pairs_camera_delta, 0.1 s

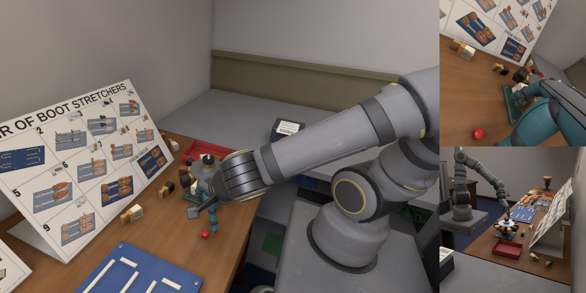R -30 143 523, -8 83 55, -38 -54 75, 81, tips 13 -10 103, 20 87 105, 5 90 106. Base. Camera 486, 6 -85 -53

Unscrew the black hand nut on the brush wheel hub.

position x=+2 y=-27 z=-5 rotation rx=-0.3 ry=+5.1 rz=+3.2 grip=-8 thumb thumb_x=+0 thumb_y=+11 thumb_z=+1 index index_x=+0 index_y=-6 index_z=+0 middle middle_x=+0 middle_y=-7 middle_z=+0 | base forward=+0 left=+0 turn_left=+0.0
